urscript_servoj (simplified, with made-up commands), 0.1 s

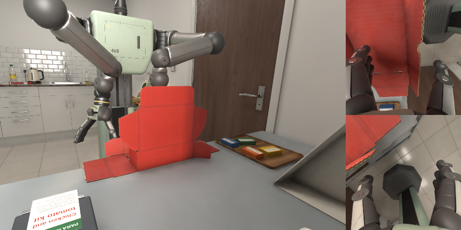R joints 92 16 -133 137 -73 -32 -30, 300 -181 861, 16 -19 -97, -51 -85 8, 126, tips 0 -76 145, 23 74 147, 0 74 147, -23 74 147. L joints 86 17 -108 110 -74 -10 172, 407 47 883, -1 1 -100, -99 17 1, 126, tips 0 76 145, 23 -74 147, 0 -74 146, -23 -74 147. Torso joints 800. Base. Camera 1074 -290 1146, -83 50 -22, 51 86 3
right: servoj([1.6016, 0.2713, -2.3163, 2.3827, -1.2702, -0.5544, -0.5181])
right: rq_move(0)
right: set_thumb([0.000, -0.076, 0.145])
right: set_index([0.023, 0.074, 0.147])
right: set_middle([0.000, 0.074, 0.147])
right: set_ring([-0.023, 0.074, 0.147])
left: servoj([1.4956, 0.3044, -1.8844, 1.9161, -1.2865, -0.1766, 2.9974])
left: rq_move(0)
left: set_thumb([0.000, 0.076, 0.145])
left: set_index([0.023, -0.074, 0.147])
left: set_middle([0.000, -0.074, 0.146])
left: set_ring([-0.023, -0.074, 0.147])
set_torso([0.800])
set_base([0.000, 0.000, 0.0000])

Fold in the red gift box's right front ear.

right: servoj([1.5915, 0.3581, -2.3463, 2.3948, -1.2549, -0.6266, -0.6431])
right: set_thumb([0.000, -0.075, 0.145])
left: servoj([1.4484, 0.2892, -1.9481, 1.8544, -1.2134, -0.2310, 2.9210])
set_base([0.000, 0.000, 0.0005])
